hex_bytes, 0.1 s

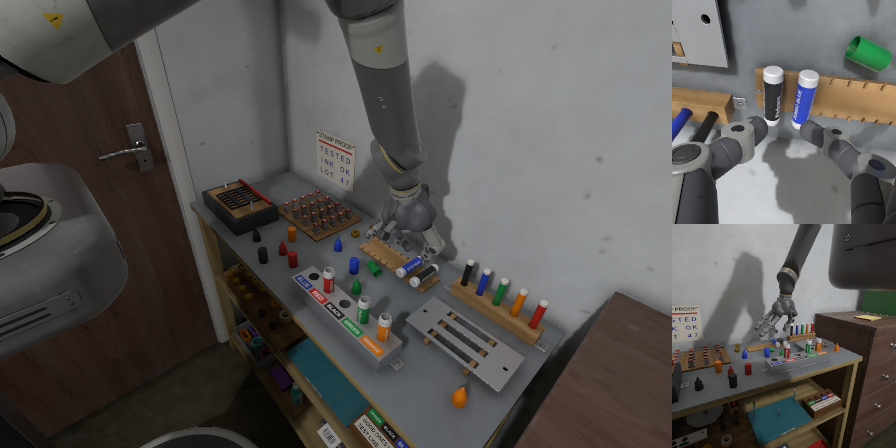R 199 480 618, 29 94 17, -67 8 74, 30, tips 0 -28 176, 30 123 158, 0 26 178, -30 124 157. Base. Camera 584, 1 55 83, 100 -2 0

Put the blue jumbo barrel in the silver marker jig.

78483E8748188AA7F7CD6800800800800800800800800800800800800800800800
